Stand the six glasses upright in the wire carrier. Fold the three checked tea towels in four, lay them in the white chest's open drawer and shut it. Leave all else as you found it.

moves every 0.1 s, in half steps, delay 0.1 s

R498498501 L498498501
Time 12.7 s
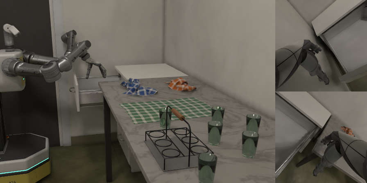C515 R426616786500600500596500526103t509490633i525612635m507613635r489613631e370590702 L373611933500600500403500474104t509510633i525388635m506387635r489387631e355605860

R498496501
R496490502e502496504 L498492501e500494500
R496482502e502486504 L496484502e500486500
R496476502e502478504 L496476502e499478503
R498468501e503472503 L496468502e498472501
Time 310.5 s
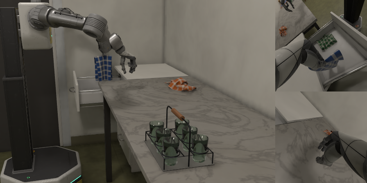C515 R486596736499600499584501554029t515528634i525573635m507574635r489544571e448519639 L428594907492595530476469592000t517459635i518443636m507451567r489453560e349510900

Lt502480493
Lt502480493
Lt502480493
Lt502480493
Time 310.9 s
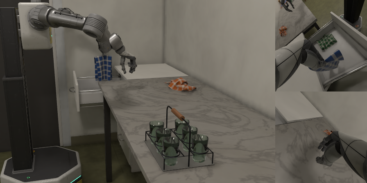C515 R486596736499600499584501554029t515528634i525573635m507574635r489544571e448519639 L428594907492595530476469592000t517459635i518443636m507451567r489453560e349510900

Lt502480493
Lt502480493
Lt502480493
Lt502480493
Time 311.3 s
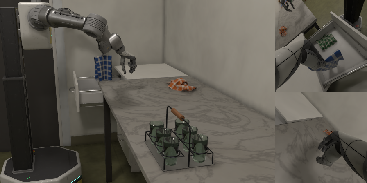C515 R486596736499600499584501554029t515528634i525573635m507574635r489544571e448519639 L428594907492595530476469592000t517459635i518443636m507451567r489453560e349510900

Lt502480493
Lt502480493
Lt502480493
Lt502480493
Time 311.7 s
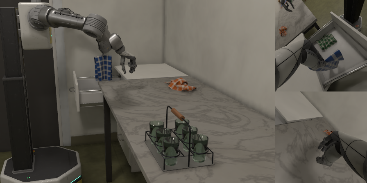C515 R486596736499600499584501554029t515528634i525573635m507574635r489544571e448519639 L428594907492595530476469592000t517459635i518443636m507451567r489453560e349510900

Lt502480493
Lt502480493
Lt502480493
Lt502480493
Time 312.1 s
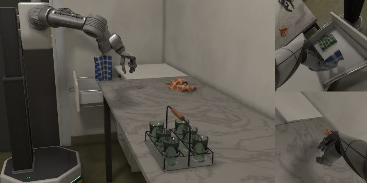C515 R486596736499600499584501554029t515528634i525573635m507574635r489544571e448519639 L428594907492595530476469592000t517459635i518443636m507451567r489453560e349510900

L497504503t502480493
L497512512497500499500t502480493
L497520523495500498500t502480493
L498524529493500499500t502480493
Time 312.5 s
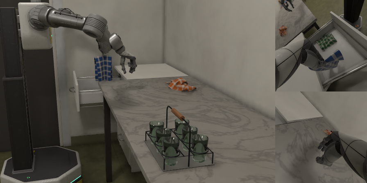C515 R486596736499600499584501554029t515528634i525573635m507574635r489544571e448519639 L428595907492595530477469592000t517459635i518443636m507451567r489453560e349511900

L497528532493500499500t502480493
L497530532495500498500t502480493
L497528532495500498500t502480493
L498528529495500498500t502480493e532528493
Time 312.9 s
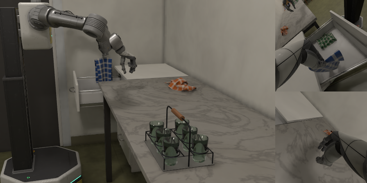C515 R486596737499600499584501554029t515528634i525573635m507574635r489544571e448519639 L428602915494597524476475594000t517459635i518443636m507451567r489453560e352516899

L499532527495500498500t502480493e533528490
L497534523495500498500t502480493
L495538518495500498500t502481493
L495540513t502481493
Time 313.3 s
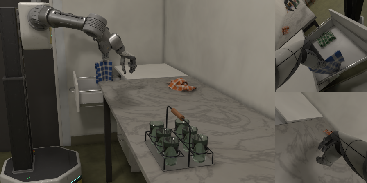C515 R486596736499600499584501554029t515528634i525573635m507574635r489544571e448519639 L428609921495598519476480595000t517459635i518443636m507451567r489453560e357522898

L496540506497502499500t502480493
L498540501t502480493
L500538491t502481493
L502534480t502481493
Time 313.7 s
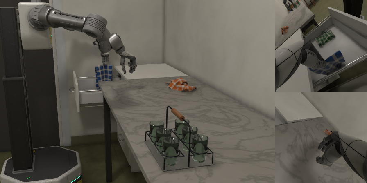C515 R486596737499600499584501554029t515528634i525573635m507574635r489544571e448519639 L427619923496599516476483596000t517459635i518443636m507451567r489453560e362529895

L504528470t502481493
L506524463t502480493
L508522459502500499500t502480493e503506497
L508520459t502480493
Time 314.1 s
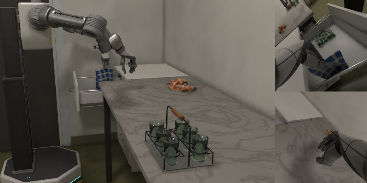C515 R486596736499600499584501554029t515528634i525573635m507574635r489544571e448519639 L428625919496599517476483596000t517459635i518443636m507451567r489453560e362533894

L508520459502500499500t502480493
L508522457503498501500t502480493
L507522460503500501500t502480493
L507522460504500498500t502480493
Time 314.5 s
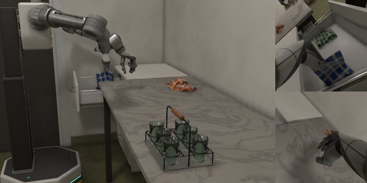C515 R486596736499600499584501554029t515528634i525573635m507574635r489544571e448519639 L431631910495598518476481595000t517459635i518443636m507451567r489453560e362534894

L507524462502500499500t502480493
L507524462t502480493
L507524466t502480493
L505522472t502480493
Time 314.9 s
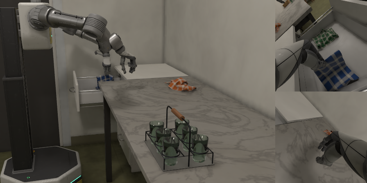C515 R486596736499600499584501554029t515528634i525573635m507574635r489544571e448519639 L433637902495598520476480595000t517459635i518443636m507451567r489453560e362537893

L503518477t502480493
L501514482t502480493
L499508487t502480493
Lt502480493e512498497
